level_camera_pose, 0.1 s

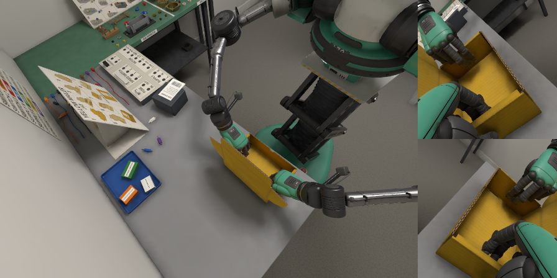R 31 721 353, -3 100 1, 69 3 -72, 24, tips 15 27 124, 24 66 125, 6 67 125, -10 40 65, -22 39 59. L 171 721 196, -5 100 2, 68 4 -73, 4, tips 15 -39 123, 23 -57 124, 5 -58 123, -10 -45 58, -22 -42 51. Base. Camera 1559, -10 87 48, 99 12 0
R508680338497600501569503428024t500500500i500500500m500500500r500500500l500500500 L543680299495600502568504427004t500500500i500500500m500500500r500500500l500500500 B500500500

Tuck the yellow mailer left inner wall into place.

R508683339498600502569503428024i501501500r500501505 L542681299501600498569498427000t500501500i500499500m500499500r500500501l500501501
